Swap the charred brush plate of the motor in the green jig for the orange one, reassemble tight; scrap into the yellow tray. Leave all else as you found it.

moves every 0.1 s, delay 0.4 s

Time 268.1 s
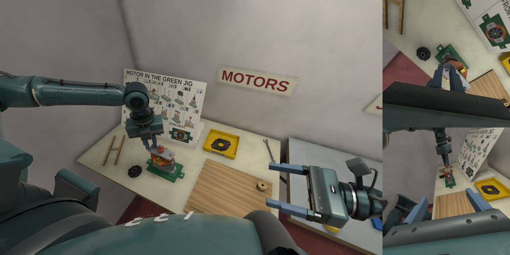C544 R554594294414531540542500591092e635562206 L469612337500600501595500532017e400540312 E524544

L500500500500442501500
L500500500500441500500
L500500500500442500500e501498500
L500500499500441501500
L500500500500442501500
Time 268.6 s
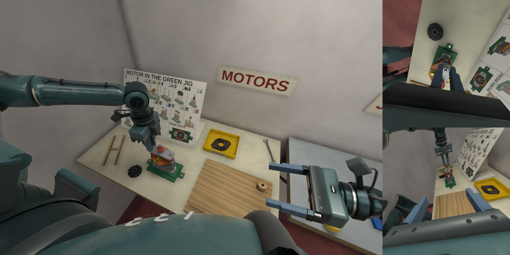C544 R555593294414531540542500591092e635561206 L469612337499600500515500599017e400540312 E524544

L500500500500442500500
L500500500500442500500
L500500500500442500500e501497500
L500500500500442501500
L500500500500441501500
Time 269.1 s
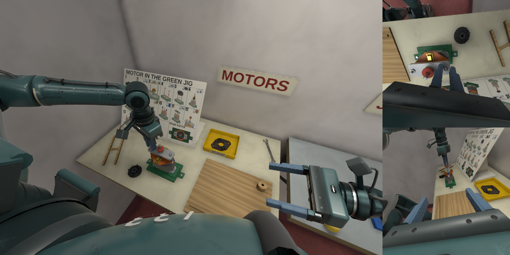C544 R554593294414531540542500591092e635561206 L469612337499600500419499559017e400540312 E524544

L500501500500442500500
L500500500500442500500
L500500500500442500500
L500500500500445501483e501497500
L500500500500466501500
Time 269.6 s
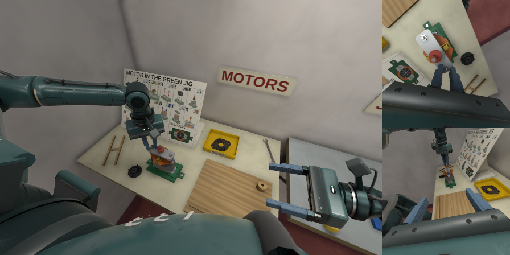C544 R554594294414531540542500591092e635561206 L469612337500600499410499455017e400540312 E524544

L501499500500488500500
L500500500
hold
hold
hold
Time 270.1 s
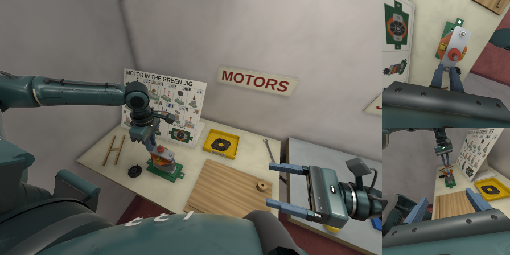C544 R554594294414531540542500591092e635561206 L469612337500600499474499404017e400540312 E524544

hold
L500500500501504500500
L500500500501523500500
L500500501500544500500
L500500501500554500500
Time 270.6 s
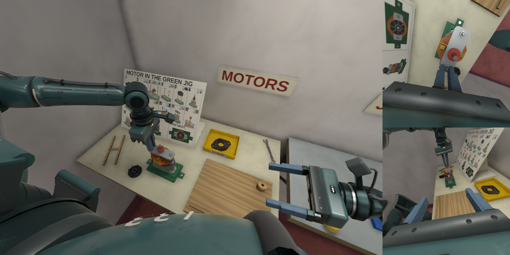C544 R555594294414531540542500591092e635561206 L469612337500600499474499403009e400540312 E524544

L500500500500555499500
L500500500500556499500
L500500500500556500500e502496501
L500500500500556500500
L500500500500556500500
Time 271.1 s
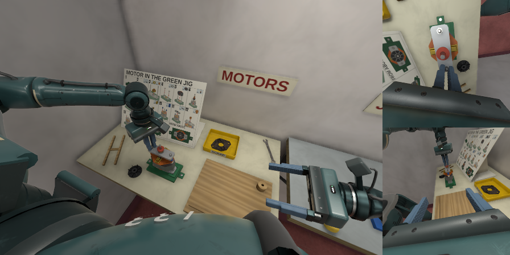C544 R554594294414531540542500591092e635561206 L469612337500600500421500439009e400541312 E524544

L499500500500556500500
L499500500500556499500
L499500501500556499500e500497499
L499500501500556500500
L499500501500556500500
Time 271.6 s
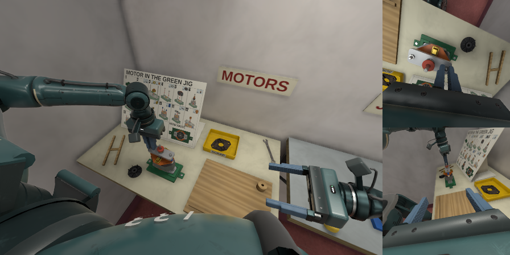C544 R554594294414531540542500591092e635561206 L469612337499600500407499538009e400540312 E524544

L499500501500555500500
L499500501500555500500
L498500501500556500500e499498499
L498500501500557499500
L499500501500556499500
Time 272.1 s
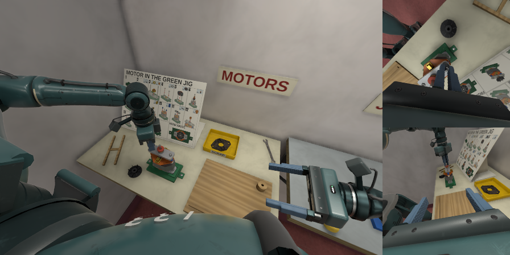C544 R554594294414531540542500591092e635561206 L470612337500600500487500599009e400540312 E524544

L499500502500555500500
L499500502501555500500e500498500
L499500502501556499500
L499500502501556499500
L499500502501557499500
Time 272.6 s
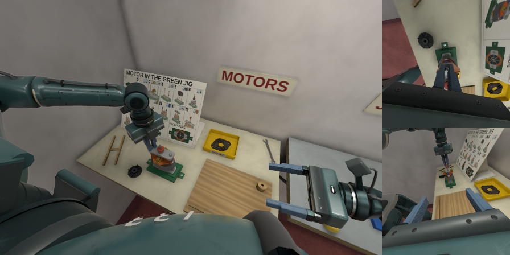C544 R554594294414531540542500591092e635561206 L470612336500600500579500561009e400540312 E524544

L499500502501552500500e501498500
L500500501500533500500
L500500501500513500500
hold
hold
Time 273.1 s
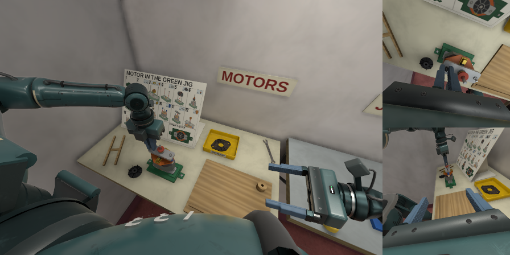C544 R554594294414531540542500591092e635562206 L469613337501600500596499473009e400541312 E524544

L499500501501501500510
hold
hold
hold
L501499500500499500500
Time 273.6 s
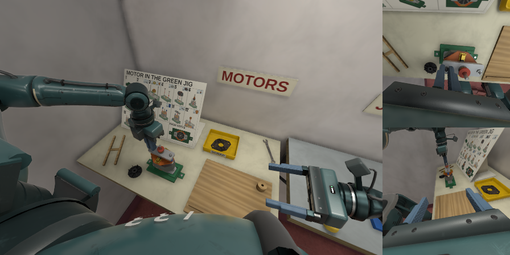C544 R554594294414531540542500591092e635562206 L469613337500600500584500446010e400540312 E524544

L501493500500495500500
L500484500500488500540
L499476500500473500540
L498473500500460500540
L492481497500456500540
L485494493499455500532
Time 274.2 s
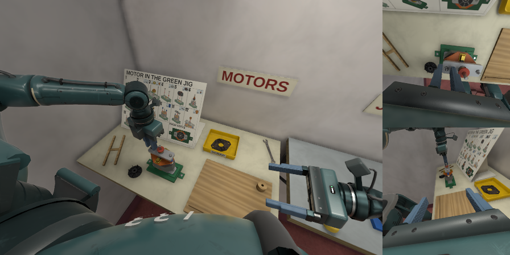C544 R555594294414531540542500591092e635562206 L469611337500600501585500448019e400540312 E524544

L480508491499453500500
L478519491500452501500
L479526492500451501500
L482529492500450501500
L484531493500450500500
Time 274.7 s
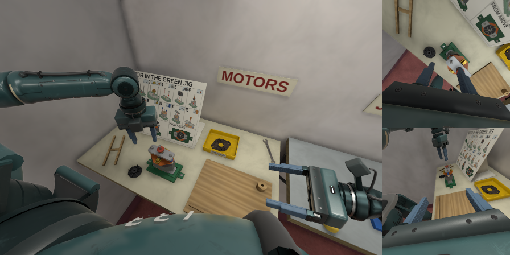C544 R555594294414531540542500591092e635562206 L465602335501600500597499523060e396539307 E524544

L485531494500450500500
L485531494500450501500
L487531494500451501500
L490532495500451500500
L493531497500454500500
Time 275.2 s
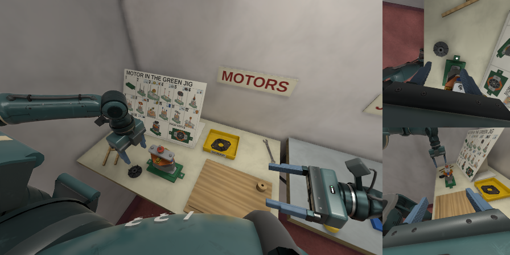C544 R554594294414531540542500591092e635562206 L454617331500600501540499592070e389544298 E524544

L495525498500465500500
L498518499500478500500
L500509500500489500500
hold
hold
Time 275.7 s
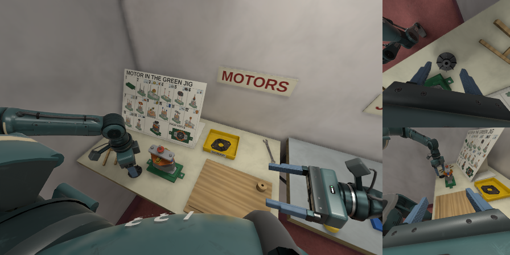C544 R555594294414531540542500591092e635562206 L449634328500600500455500589070e388546297 E524544

L500506500
L499512500
L499512500
L500508500
L500504500
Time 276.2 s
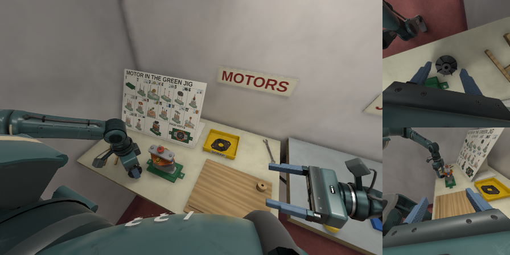C544 R555594294414531540542500591092e635562206 L449637328500600500442500582070e389547298 E524544

L500501500
hold
L500500500500500500460
L500500500500500500460
L500500500500500500460
